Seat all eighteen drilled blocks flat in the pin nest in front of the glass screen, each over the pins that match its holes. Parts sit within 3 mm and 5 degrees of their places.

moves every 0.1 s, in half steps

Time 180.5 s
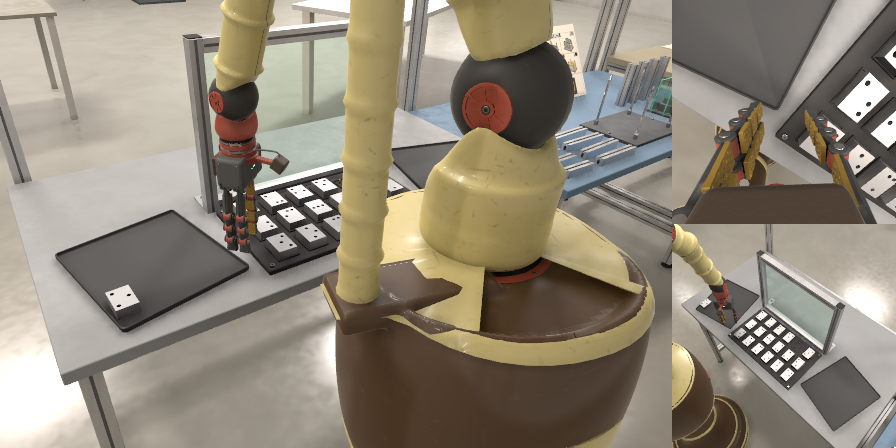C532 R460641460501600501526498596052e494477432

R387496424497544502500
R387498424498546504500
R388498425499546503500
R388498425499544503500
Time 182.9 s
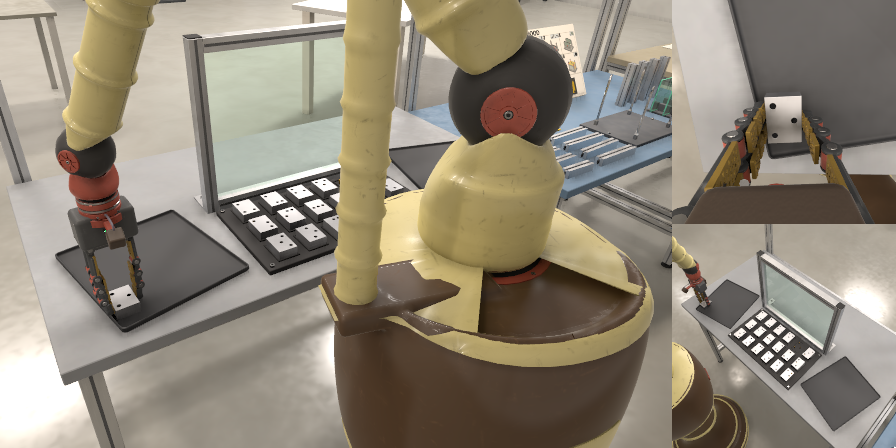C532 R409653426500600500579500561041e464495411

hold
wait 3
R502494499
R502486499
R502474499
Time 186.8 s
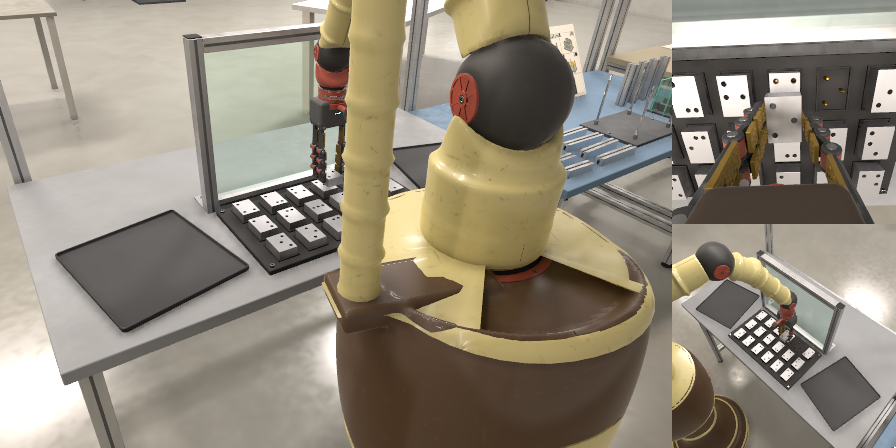C532 R502640534499600499583501556041e524490470

R566502572
R546504552
R529510529
R512506512
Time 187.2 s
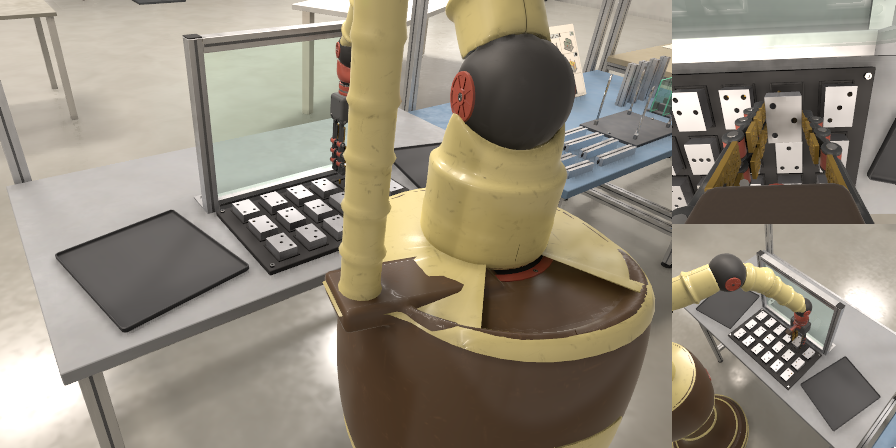C532 R513642545499600499583501556041e530495476

R504500502
hold
hold
hold
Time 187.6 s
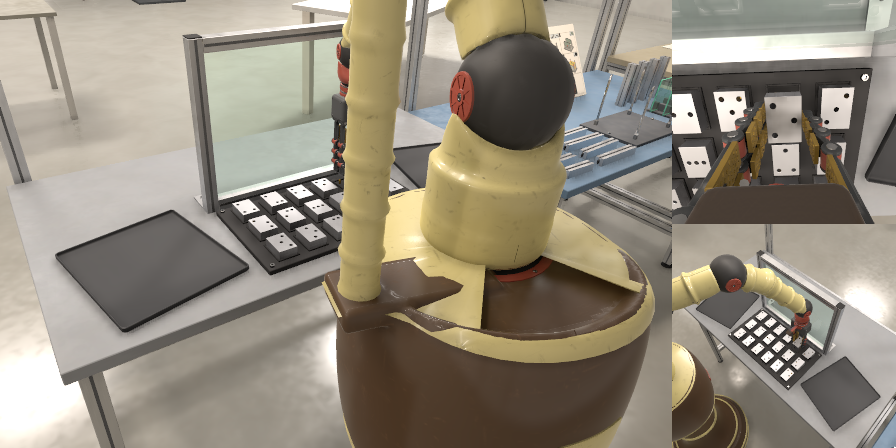C532 R513643546499600500583501556041e530496476

hold
R502502499502502499500
R501508497503502498500
R502516496
R502520496
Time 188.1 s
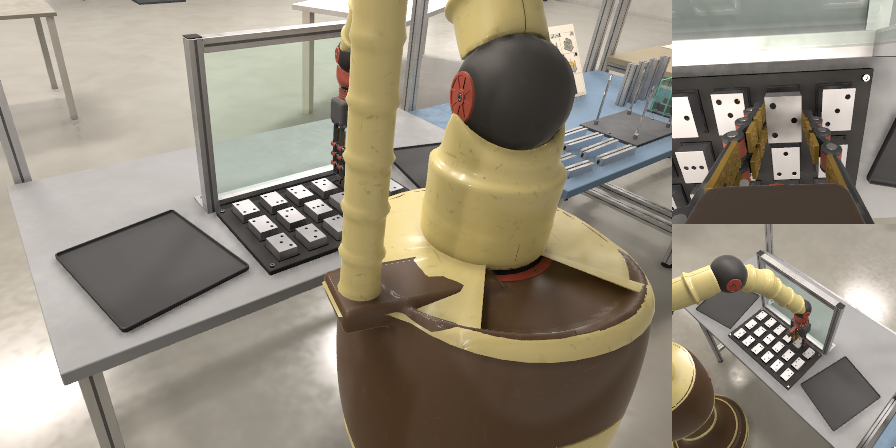C532 R513644546500600501583499556041e529497476

R502520499
R502518499
R502516499
R502514496
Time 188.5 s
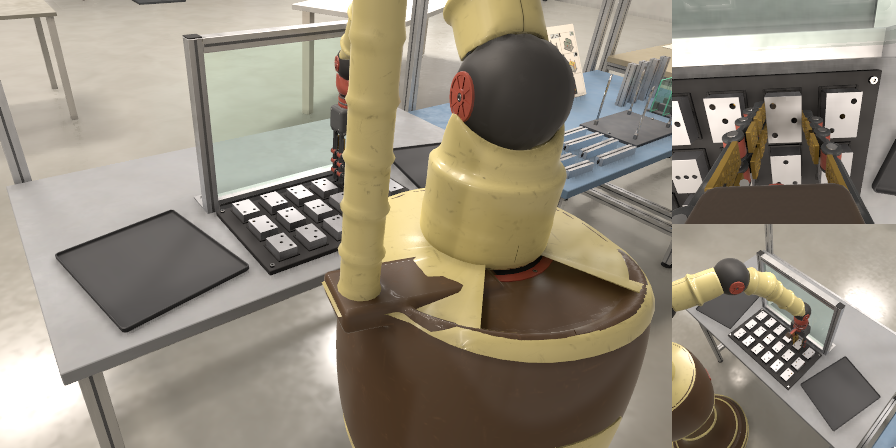C532 R513650546500600501583499556041e529501478

R502508496
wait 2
R502498499500500500515
R502498499500500500511
hold
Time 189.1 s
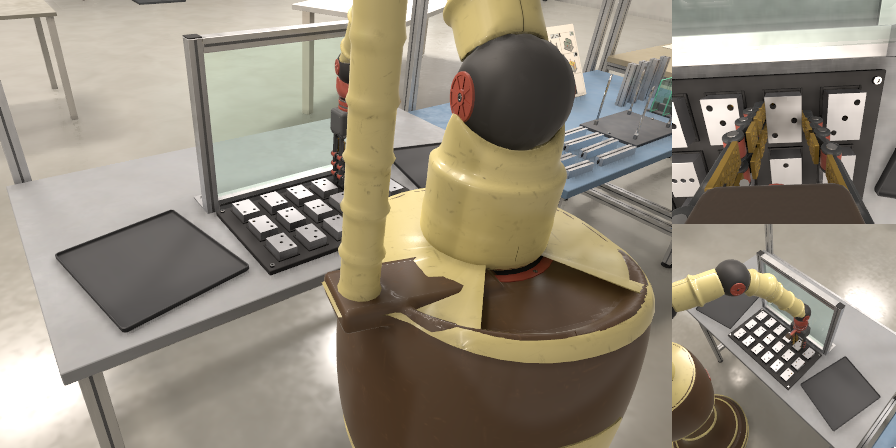C532 R513651546500600501583499556041e529502478

hold
hold
hold
R501496497
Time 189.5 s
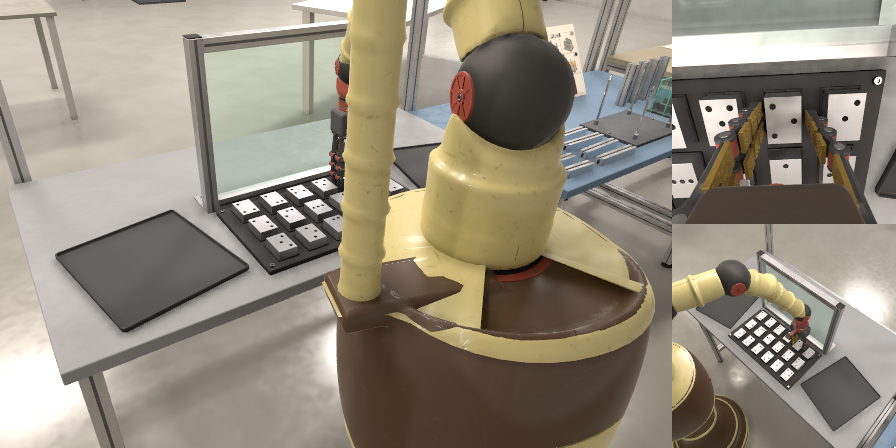C532 R513651546500600501583499556052e529502478

hold
R501484497
R502462499
R503430498501500502540
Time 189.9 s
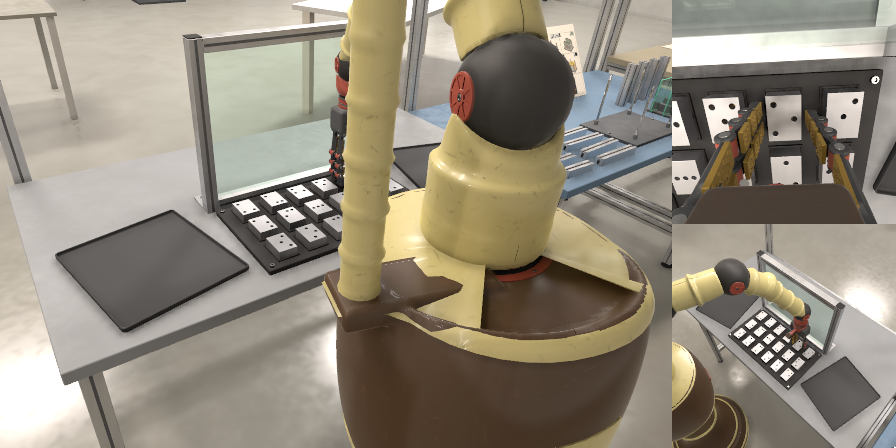C532 R513648546500600501583499556052e529500477

R506404494500500500540
R510386486500500500540
R516378473500500500540
R532390452500500500540
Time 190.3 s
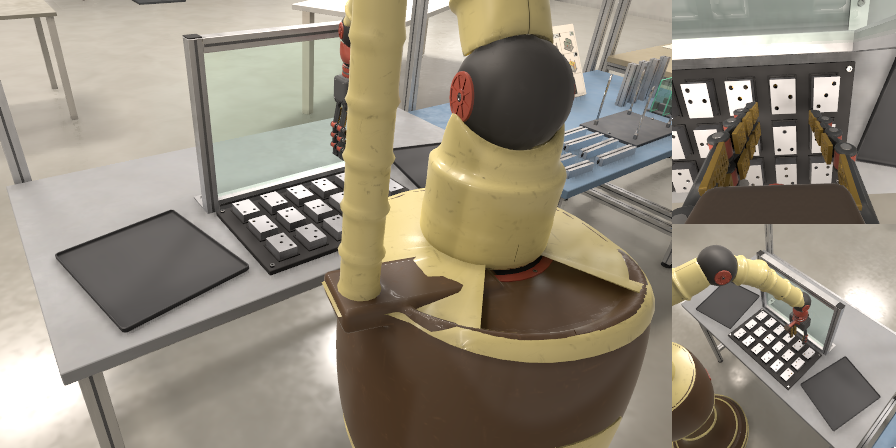C532 R514631544500600502583499556061e532484469

R549414427497500499540
R559450412497500499540
R559478412497500499540
R551494426497500499540
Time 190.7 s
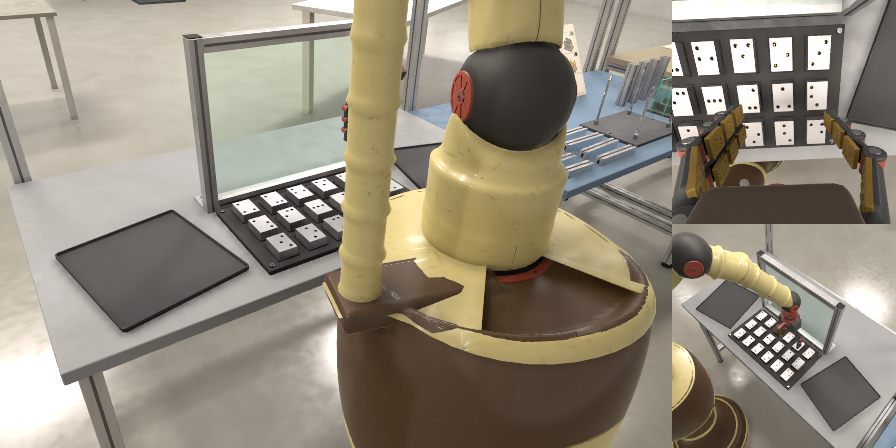C532 R525616528500600502583499556100e538469456

R536498447497500499532
R521498469
hold
R503498493
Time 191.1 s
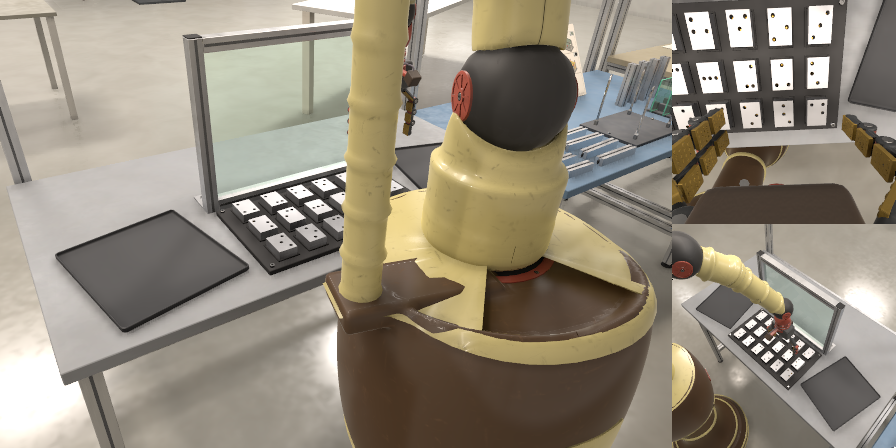C532 R530616520500600502583499556132e541467452

hold
hold
hold
hold
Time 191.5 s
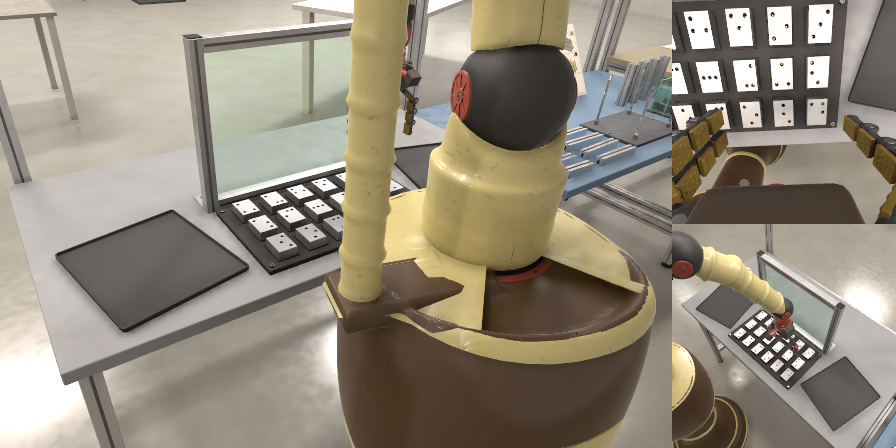C532 R530616520500600501583499556132e541467452

hold
hold
hold
hold
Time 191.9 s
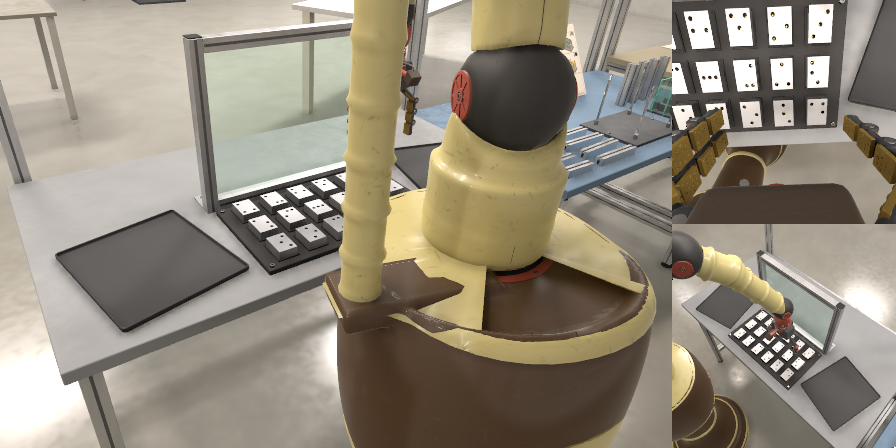C532 R530616520500600501583499556132e541467452

done
